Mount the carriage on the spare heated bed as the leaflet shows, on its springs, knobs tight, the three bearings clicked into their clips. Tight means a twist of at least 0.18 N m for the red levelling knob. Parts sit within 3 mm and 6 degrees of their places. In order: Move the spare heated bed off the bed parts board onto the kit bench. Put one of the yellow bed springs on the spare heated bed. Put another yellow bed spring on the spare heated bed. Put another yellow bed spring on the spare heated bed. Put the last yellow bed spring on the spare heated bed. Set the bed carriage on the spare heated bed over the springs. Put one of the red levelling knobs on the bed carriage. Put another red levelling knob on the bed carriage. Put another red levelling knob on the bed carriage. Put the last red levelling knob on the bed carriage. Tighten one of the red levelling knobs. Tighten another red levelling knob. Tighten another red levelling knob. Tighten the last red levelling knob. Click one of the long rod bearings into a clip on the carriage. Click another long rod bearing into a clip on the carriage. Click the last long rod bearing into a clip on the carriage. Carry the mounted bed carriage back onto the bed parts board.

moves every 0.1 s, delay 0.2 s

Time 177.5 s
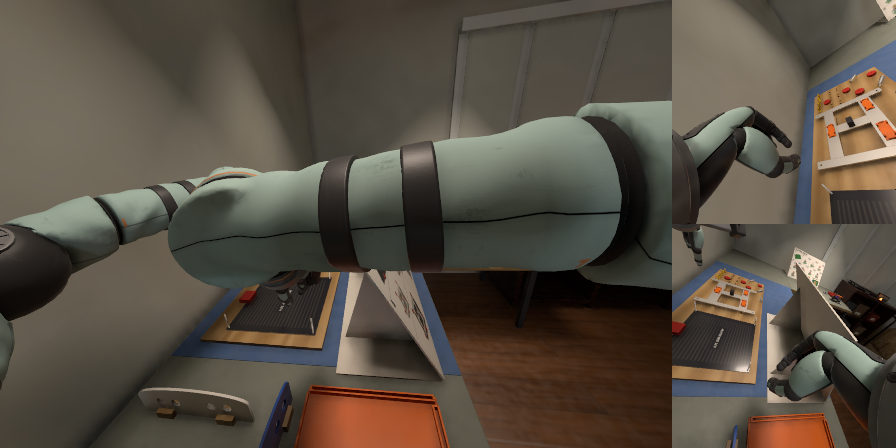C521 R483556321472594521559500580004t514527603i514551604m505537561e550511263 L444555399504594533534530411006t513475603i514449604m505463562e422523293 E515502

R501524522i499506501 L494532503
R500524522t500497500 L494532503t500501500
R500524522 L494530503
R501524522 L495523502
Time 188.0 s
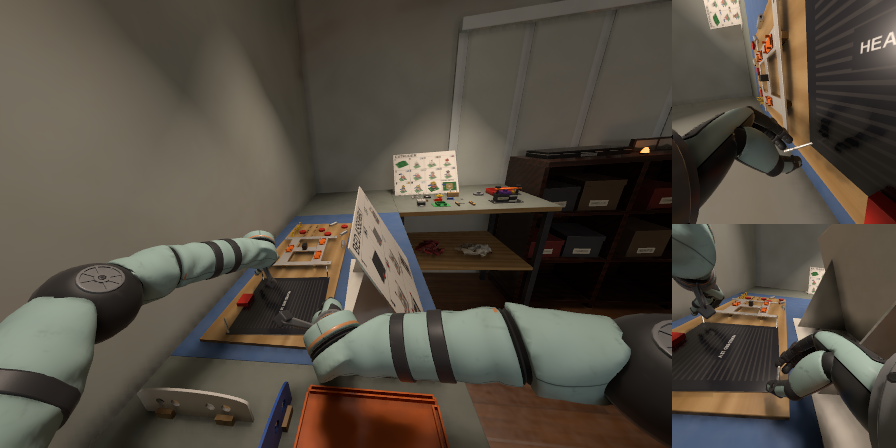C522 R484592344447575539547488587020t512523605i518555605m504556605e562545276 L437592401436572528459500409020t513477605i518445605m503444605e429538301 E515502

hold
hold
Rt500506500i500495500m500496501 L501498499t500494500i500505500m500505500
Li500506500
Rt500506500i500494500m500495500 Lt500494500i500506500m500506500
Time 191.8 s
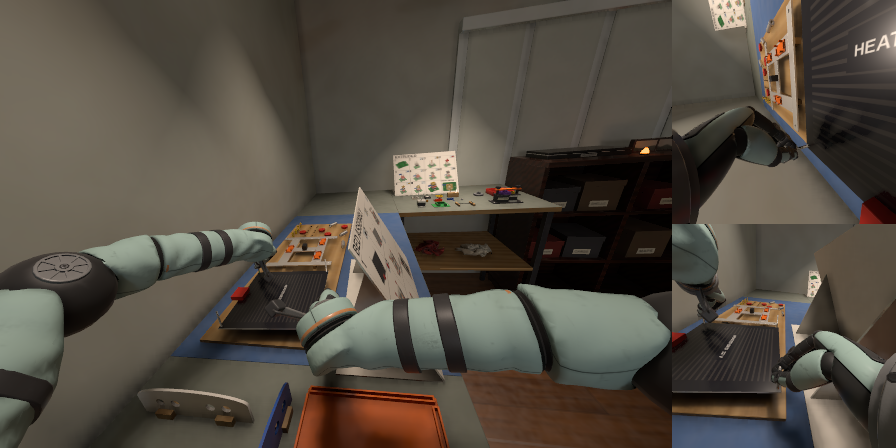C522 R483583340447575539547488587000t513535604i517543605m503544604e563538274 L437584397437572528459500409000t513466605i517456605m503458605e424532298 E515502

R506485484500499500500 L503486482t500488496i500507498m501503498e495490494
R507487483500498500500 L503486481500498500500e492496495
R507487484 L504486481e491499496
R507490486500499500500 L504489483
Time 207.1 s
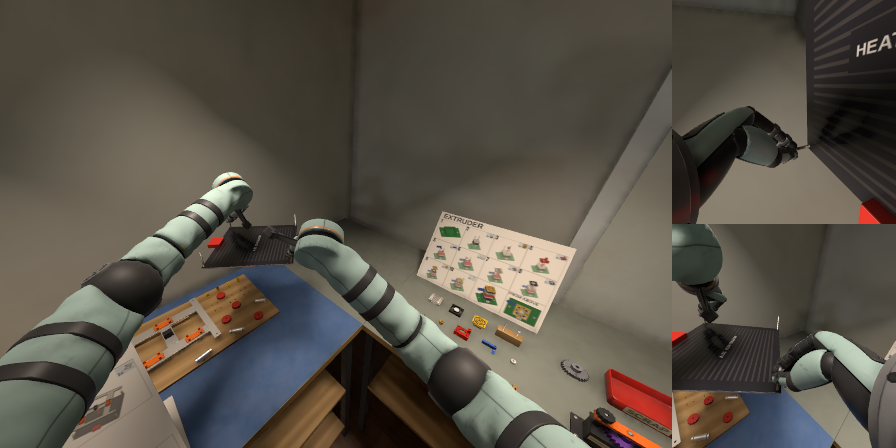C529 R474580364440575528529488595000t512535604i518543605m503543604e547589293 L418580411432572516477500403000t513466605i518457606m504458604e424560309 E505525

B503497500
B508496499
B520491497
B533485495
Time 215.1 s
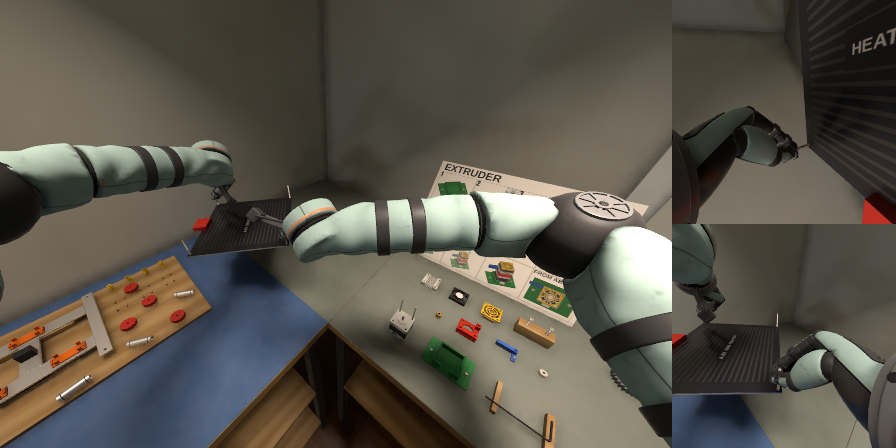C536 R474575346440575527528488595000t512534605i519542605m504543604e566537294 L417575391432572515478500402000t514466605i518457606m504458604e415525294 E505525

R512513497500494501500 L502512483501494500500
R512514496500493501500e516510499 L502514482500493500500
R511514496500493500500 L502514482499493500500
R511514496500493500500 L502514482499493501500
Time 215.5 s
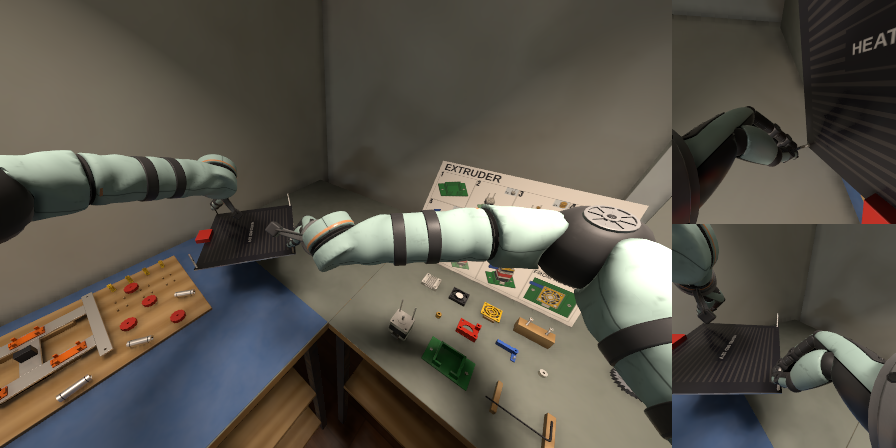C536 R478581345437575522520488597000t512534604i517542605m503543604e572541295 L417581385431572510486501401000t514466605i518457606m504458604e414525294 E505525

R511515497500493500500 L502515481500493501500
R511515497500493500500 L502515481500493500500
R511514497500493500500 L502514482500493500500t499489496i499506498
R511514497500493500500 L503514482500493500500
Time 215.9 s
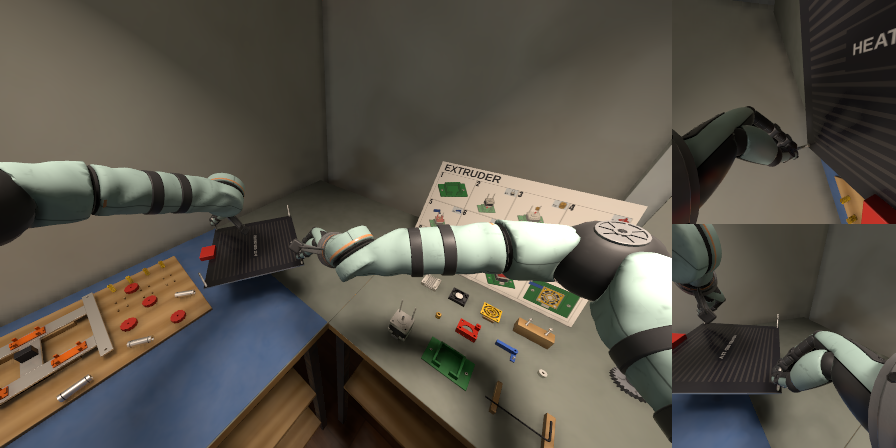C536 R482589344436575515509488599000t512534604i517542605m503543604e578546294 L417589378430572503497501400000t514466605i518457606m504458604e413525294 E505525

R510515497500494501500 L503514481500493500500e501510505
R510515497500494501500e509509498 L503514481500493501500
R510515498500493500500e508506498 L503514482499493501500
R509513498501493500500e508506497 L503514482500493500500
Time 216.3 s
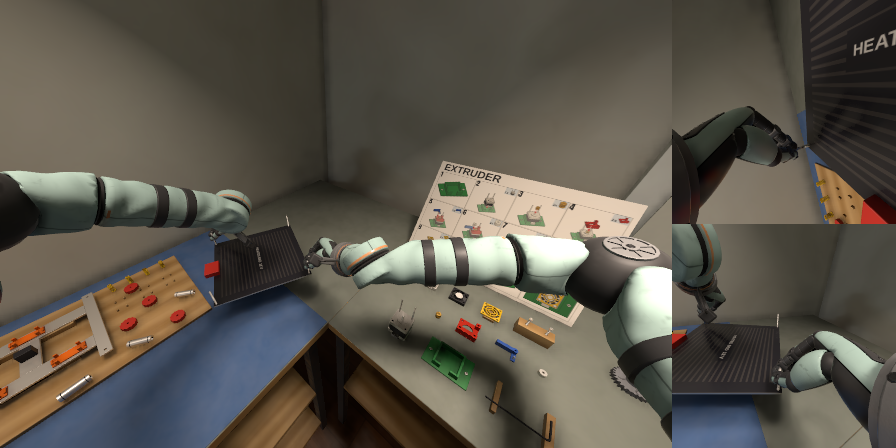C536 R486596343434575508499488599000t512534604i517542605m503543604e583551293 L418596370431572495508501400000t513466605i518457606m504458604e413527294 E505525

R509514498500493500500 L503515481500493500500
R509515497500493500500 L503514481500493500500
R508515497500494500500 L503515483500494500500
R506515498500496501500 L503515487500495501500
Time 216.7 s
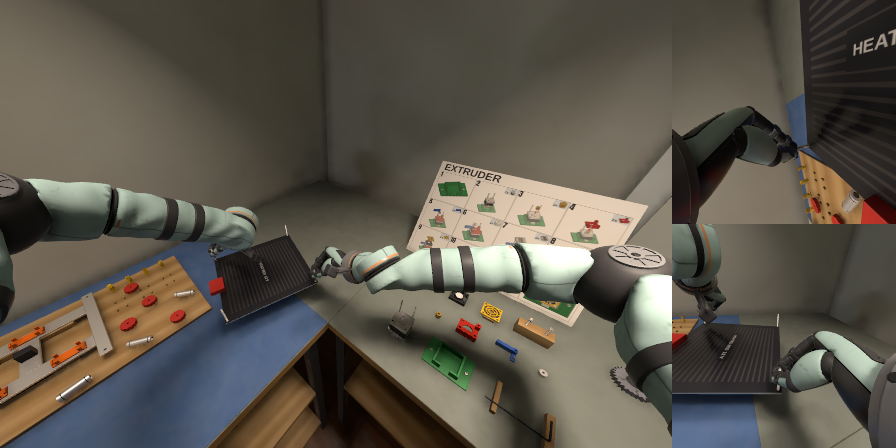C536 R489603343434575501488488599000t512534604i517542605m503543604e587553292 L419604362432572488518501402000t513466605i518457606m504458604e414529295 E505525

R505514499500497501500 L502514491499496501500e504514506
R503513499 L501512494e499516504
R501511498 L501511497e499514503
R501509498 L500510498
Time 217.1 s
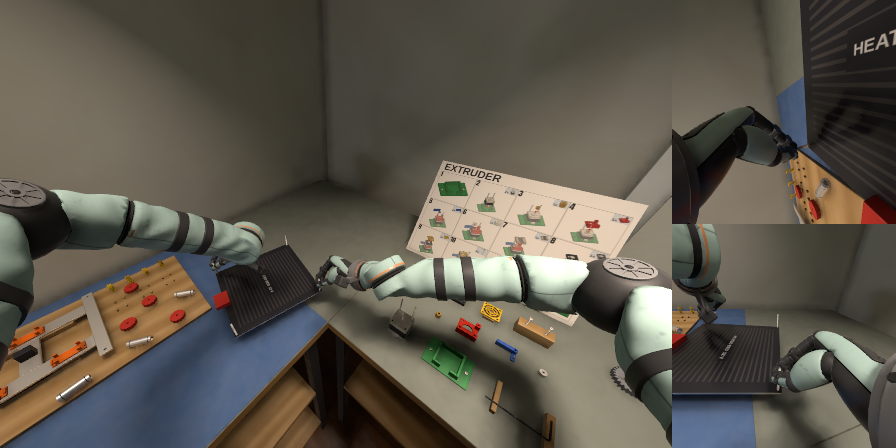C536 R491611343434575497482488598000t512534604i517542605m503543604e588558291 L420611357432572483525500403000t513466605i518457606m504458604e415532297 E505525

R501508498 L500509498
R501506499 L501506499
R501504499 L501504499
R501503498 L500503498
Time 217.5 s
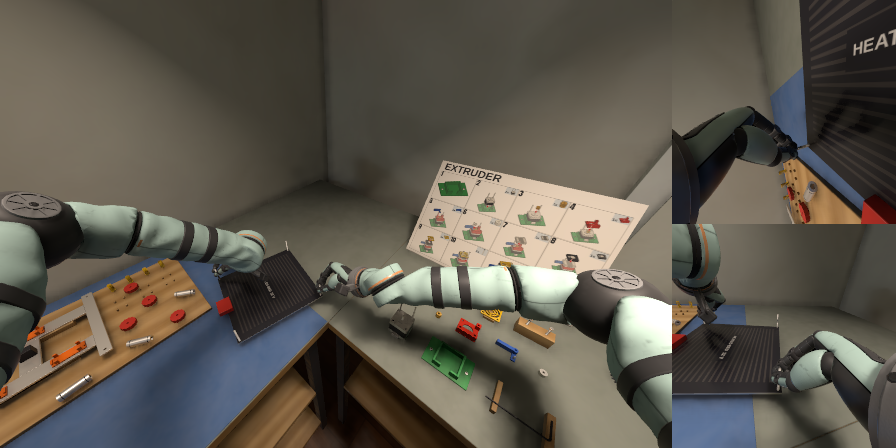C536 R491616342434575497482488598000t512534604i517542605m503543604e588563290 L420616357432572483525500403000t513466605i518457606m504458604e415536298 E505525

R501503498 L500502498
R501502498 L500502499
R501501499 L501501499
R501500499 L501500499
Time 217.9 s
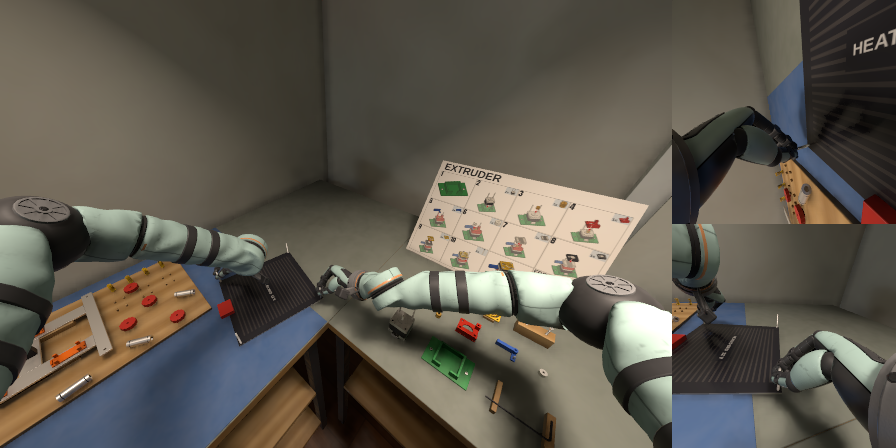C536 R491618342433575497482488598000t512534604i517542605m503543604e588565290 L420619357432572483525500403000t513466605i518457606m504458604e416538299 E505525

hold
hold
Rt501507498i500494497m500498499 Lt501492497i499504498m500504497
Rt500502499i500498499m500499500 Lt500497499i500501499m500502499
R501499499t500499500i500501500m500501500 L500499498t500501500i500499500m500499500
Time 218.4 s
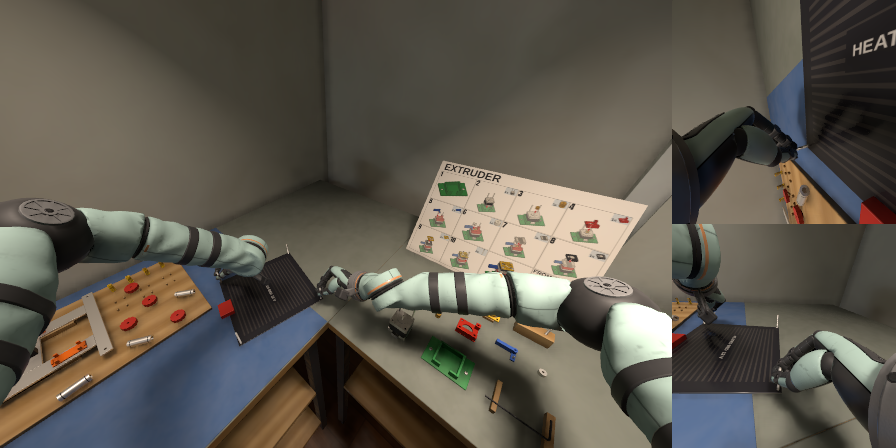C536 R491619343433575497482488598000t513534604i517542605m503543604e588566290 L420619357432571483525500403000t513466605i518457606m504458604e416539299 E505525

Rt500499500i500502500m500502500 Lt500501500
Rt500498500i500502500m500503500 Lt500502500i500499501m500498500
Rt500498500i500502500m500503500 Lt500502500i500498500m500498500
Rt500494500i500507500m500506501 Lt500505500i500493500m500494500
Rt500489500i500512500m500512501 Lt500510500i500486500m500488500
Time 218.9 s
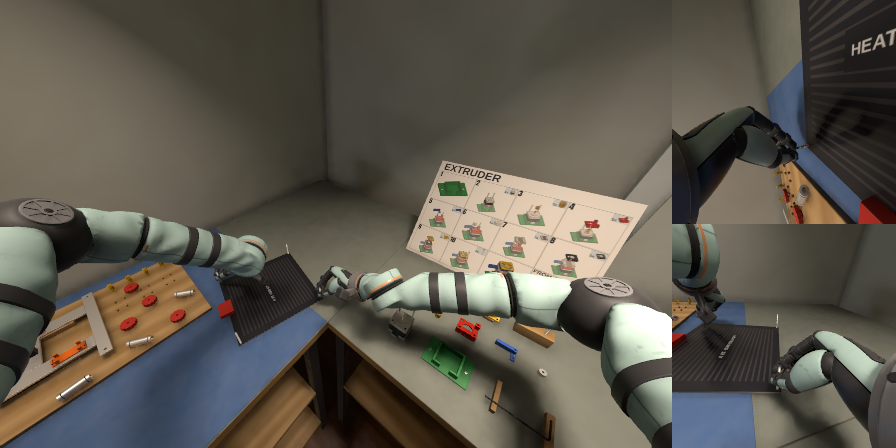C536 R491619343433575497482488598000t513532605i518545605m503545604e588566290 L420620357432571483525500403000t513468605i518454606m504455605e416539299 E505525

Rt500485500i500517500m500515501 Lt500514499i499482498m500485500
Rt500482500i500519501m500518501 Lt500517500i499483499m500484501
Rt500481500i500519501m500519501 Lt500518499i500485499m500483500
Rt500481500i500519500m500520500 Lt500519500i500485500m500481500
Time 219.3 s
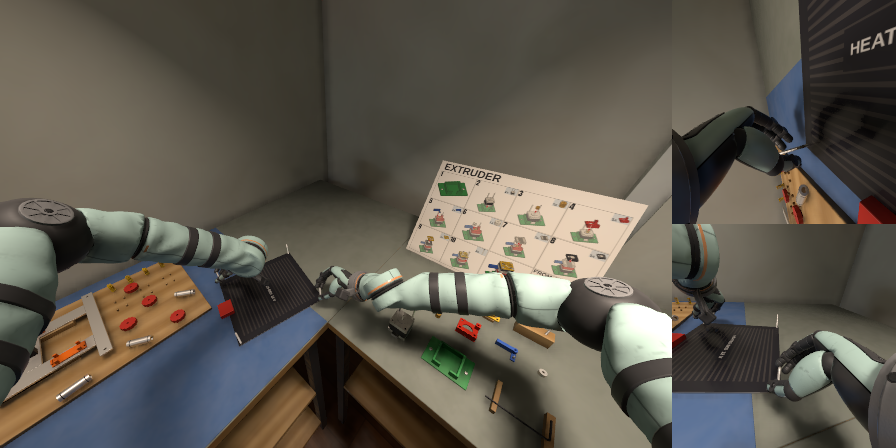C536 R491619343433575497482488598026t513520605i518558605m503558605e588566290 L420620357432571483525500403024t512478605i518440605m504443605e416539299 E505525

Rt500482500i500515500m500519500 Lt500519500i500484500m500480500
Ri500512499 Lt500515500i500489501m500485500
Rt500493499 Li500492500
hold
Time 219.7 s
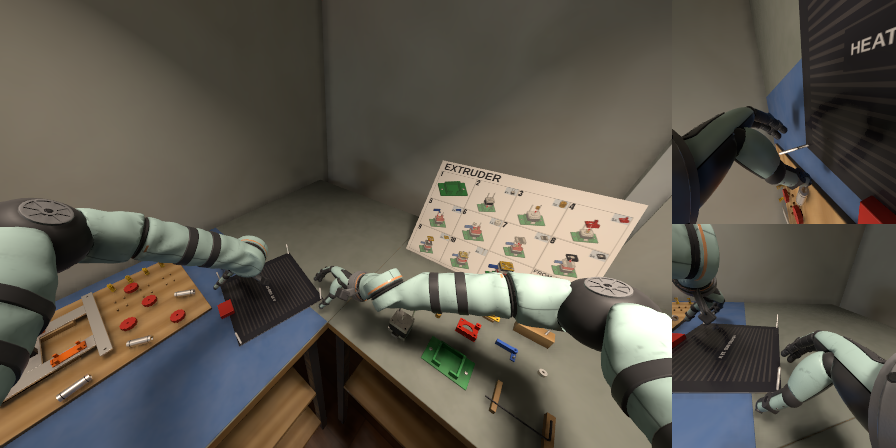C536 R491619343433575497482488598071t512497605i518581606m503582606e588566290 L420620357432571483525500403068t512501605i518421605m503420606e416539299 E505525

Ri500501500
Li500499500
R500497498 L500497499
R500491498 L500491499
R501483499 L501483499
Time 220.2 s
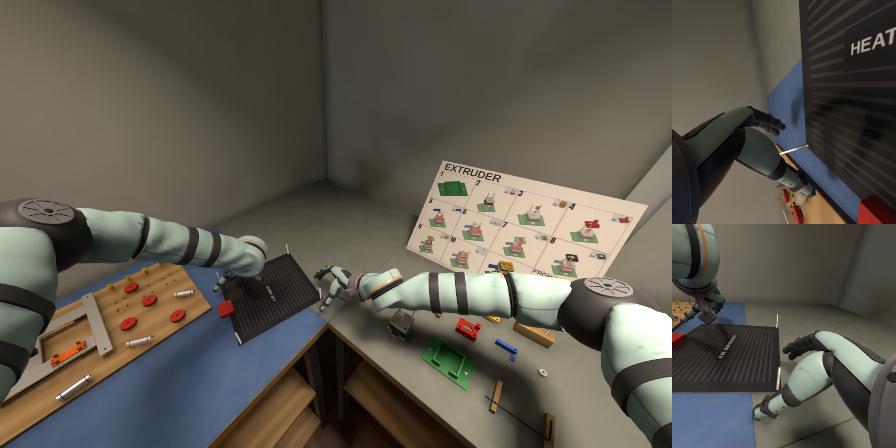C536 R491619343433575497482488598080t512493604i518585605m503586606e588566290 L420620357432571483525500403079t512507604i518415605m503415605e416539299 E505525

R501474499e499475503 L501475499
R502468498500500499500 L501470499
R509463498500500497500 L501467498
R519461498500500495500 L500466498501500499500
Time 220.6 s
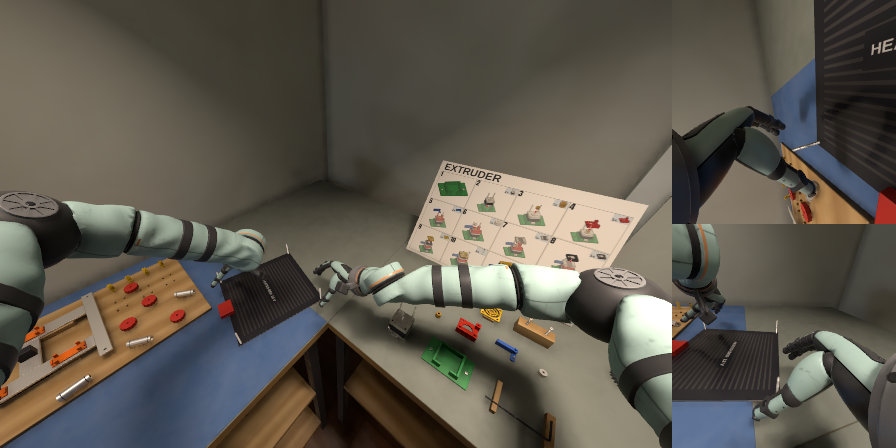C536 R491613343433575497482488598080t512493604i518585605m503586606e588560291 L420614357432571483525500403079t512507604i518415606m503415605e415535298 E505525

R534462497500501491500 L499461498503500498500
R547465496500501487500e514435481 L497455497507501497500
R554467495500501486500 L494447495512503493500
R554467495500501485500e504434470 L491442493516504490500e469478466
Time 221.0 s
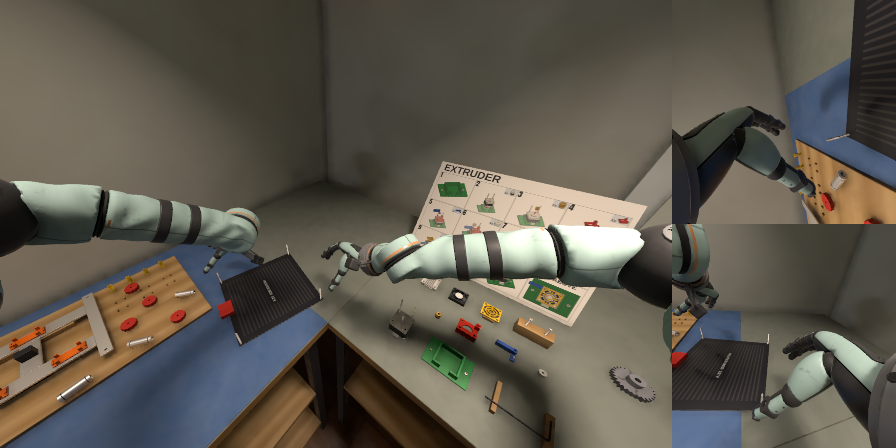C536 R500597342440580498482489598080t512493604i518585605m503586606e593540288 L420599357433573485524502403079t512507604i518415606m503415605e411527293 E505525

R554466495500501485500 L489439492518505489500
R554466496500501485500e509461468 L489440493518506489500
R553468496499501484500e519481471 L489440493518507489500
R554470496499501484500 L490440494518508489500
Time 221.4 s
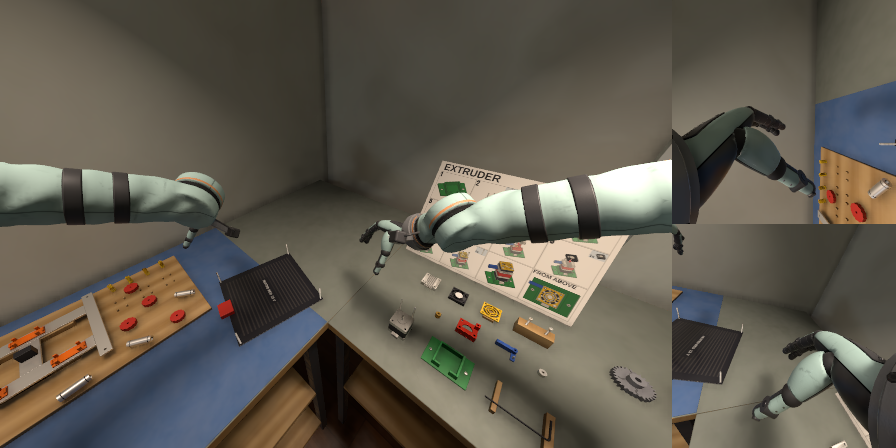C536 R524584341457590500482492598080t512493604i518585605m503586605e598513275 L416575356444583507520521404079t512507604i518415606m503415605e397518278 E505525

R554469496500500484500 L491440494517509489500
R554469496500500485500 L490441493517510489500
R551469496499500485500 L488441493518511489500
R546472497499501486500 L488442493518511490500
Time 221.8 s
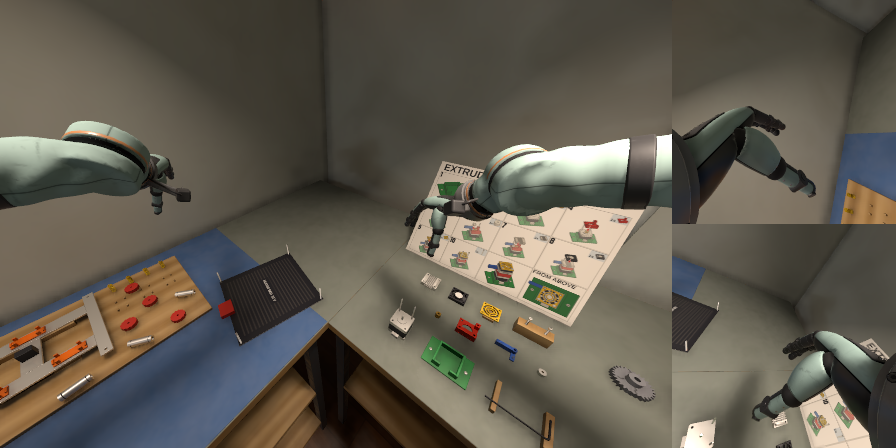C536 R548571340479598500482496598080t512493604i518585605m503586605e608507262 L413549354462585535514543411079t512507604i518415606m503415605e383519261 E505525

R534480497500500490500 L489445494516511491500
R521488498500500494500e501497494 L491451496514511492500
R511494500 L493465497511508494500
R503497500500500498500 L496478498507505496500
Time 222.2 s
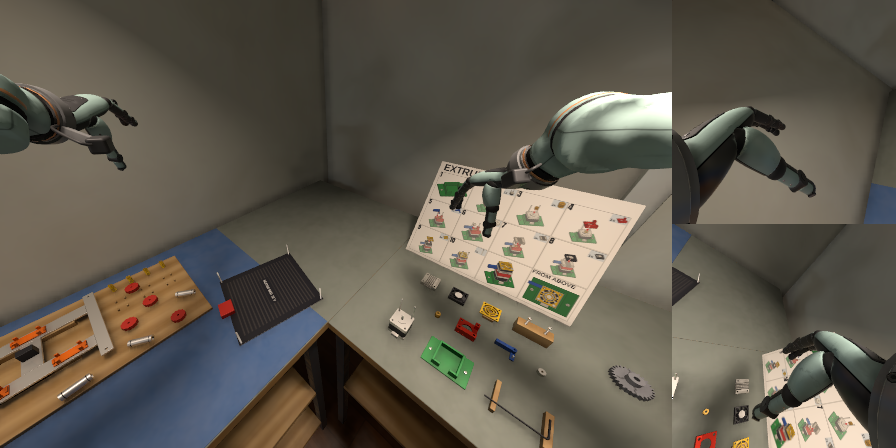C536 R568560339496600500482499598080t512493604i518585605m503586606e614507254 L408524353482577561508563423079t512507604i518415606m503415605e377524248 E505525

L499489499
hold
L500498498
hold
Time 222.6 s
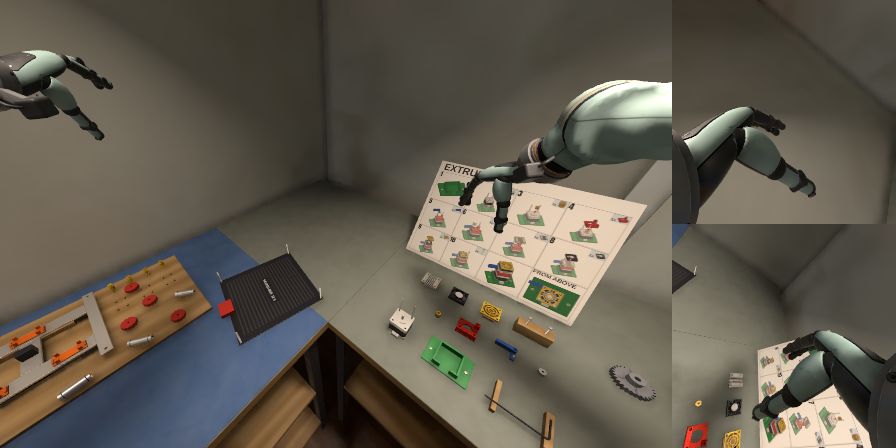C536 R570558339500600500482500598080t512493604i518585605m503586605e613506252 L407513352493571570506570429079t512507604i518415606m503415605e376525245 E505525

hold
Ri500501500
Rt500499500i501502500m501501500
Rt500497499i502503499m502503499
Rt500497499i502503499m502504500
Rt500497499
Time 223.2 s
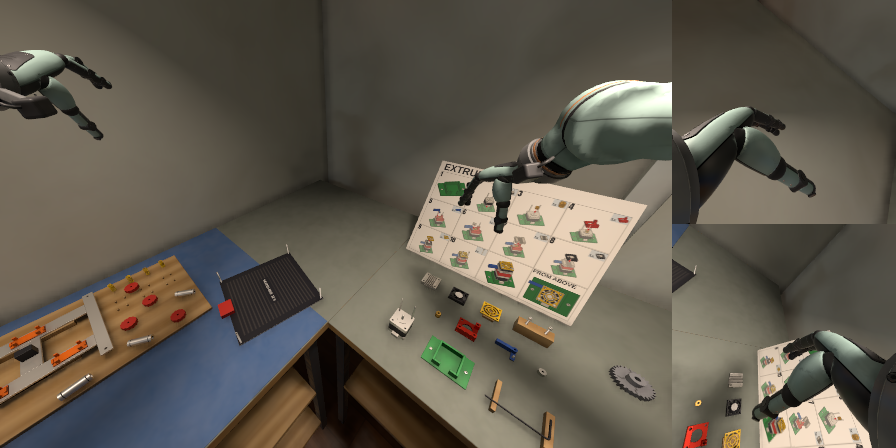C536 R570558339500600500482500598081t512493604i518587605m504586606e613506252 L406513352493571570506571429079t512507604i518415606m503415605e376525245 E505525

Ri501503499
hold
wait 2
B500500502
B498502510
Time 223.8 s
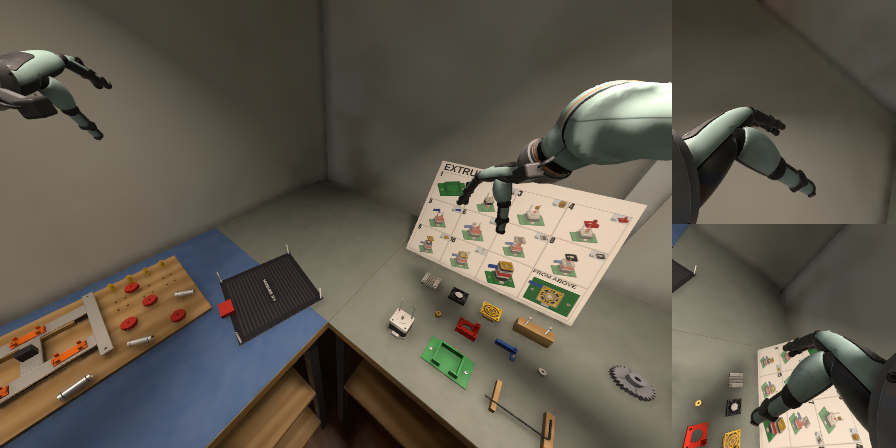C536 R570558339500600500482500598081t512489603i520589604m505590605e613506252 L406513352493571570506571429079t512507604i518415606m503415605e376525245 E505525

B495506524
B492509538
B489512549
B487514559
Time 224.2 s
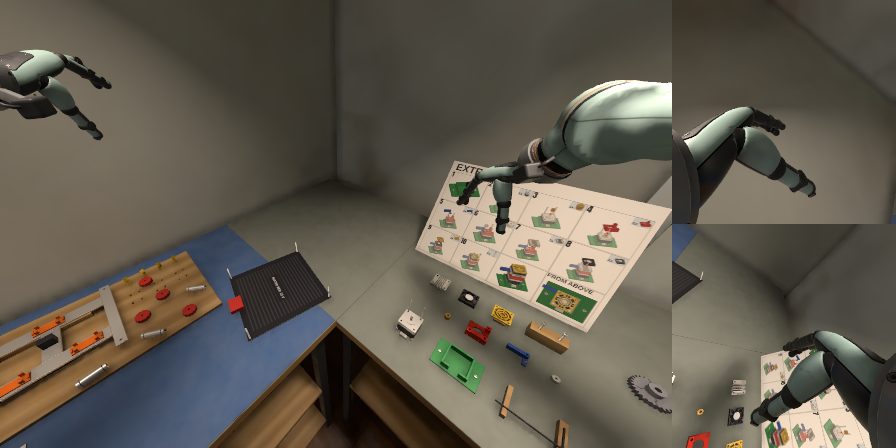C536 R570559339499600500482500598081t512489603i520589604m505590605e613506250 L406513352492571570506570429079t512507604i518415606m503415605e375525246 E505525

B486515566
B485516571
R502499499 L502498499 B484517573
B484516571
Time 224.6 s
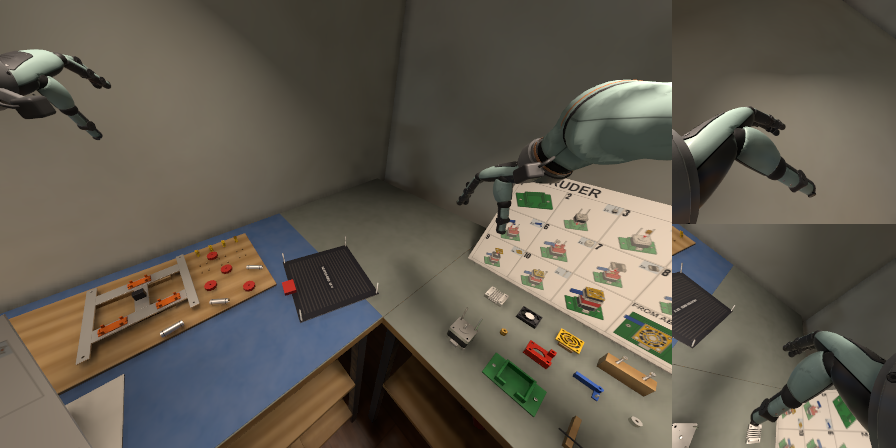C536 R570558339500600500482500598081t512489603i520589604m505590605e616506250 L406513352493571570506571429079t512507604i518415606m503415605e378525248 E505525

B486515566
B487514560
B489512550
B492509538
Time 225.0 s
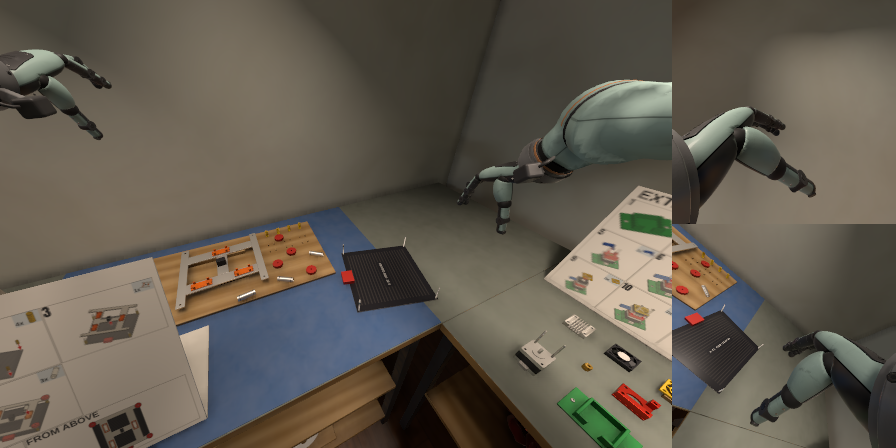C536 R571558339500600500482500598081t512489603i520589604m505590605e616506251 L406513352493571570506571429079t512507604i518415606m503415605e378525248 E505525

B495506525
B498503512
B501503510
B504506520
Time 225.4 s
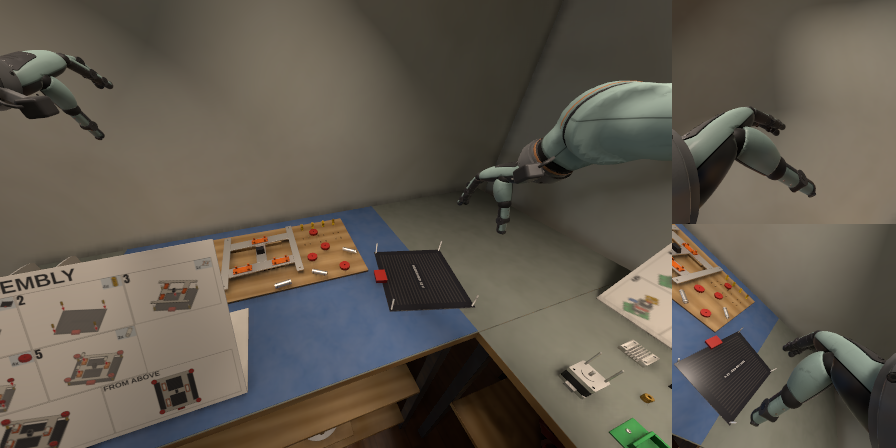C536 R571558339500600500482500598081t512489603i520589604m505590605e615506253 L407513352493571570506571429079t512507604i518415606m503415605e377525246 E505525

B507511534
B510516548
B512520559
B512522566
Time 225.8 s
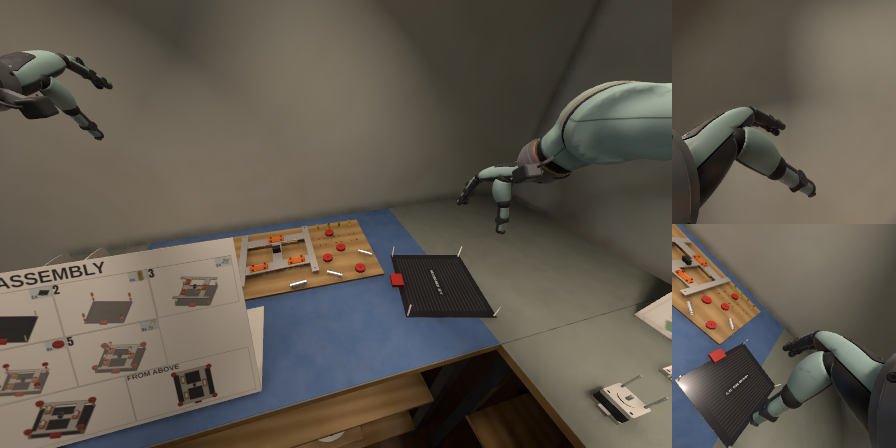C536 R570558339499600500482500598081t512489603i520589604m505590605e613506250 L406512352492571570506571429079t512507604i518415606m503415605e376525247 E505525

B513523569
B513523568
B512521563
B510518554
